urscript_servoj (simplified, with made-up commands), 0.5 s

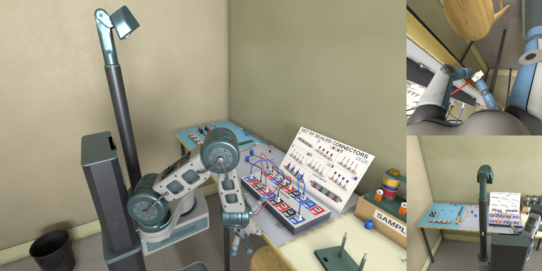R joints 132 -101 45 134 -37 -16 -146, 327 -120 -8, 54 36 -76, -39 91 15, 20, tips 0 -19 157, 124 0 138, 0 20 158, -124 0 138. Torso joints 592. Base. Camera -130 -678 731, 39 83 -40, 89 -45 -5
servoj([2.3070, -1.7672, 0.7848, 2.3443, -0.6516, -0.2741, -2.5524])
rq_move(224)
set_thumb([0.000, -0.019, 0.157])
set_index([0.124, 0.000, 0.138])
set_middle([0.000, 0.020, 0.158])
set_ring([-0.124, 0.000, 0.138])
set_torso([0.592])
set_base([0.000, 0.000, 0.0000])

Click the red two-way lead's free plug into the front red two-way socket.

servoj([2.3058, -1.7670, 0.7847, 2.3429, -0.6506, -0.2742, -2.5504])
rq_move(255)
set_thumb([0.000, -0.010, 0.158])
set_index([0.123, 0.000, 0.138])
set_middle([0.000, 0.011, 0.158])
set_ring([-0.124, 0.000, 0.139])
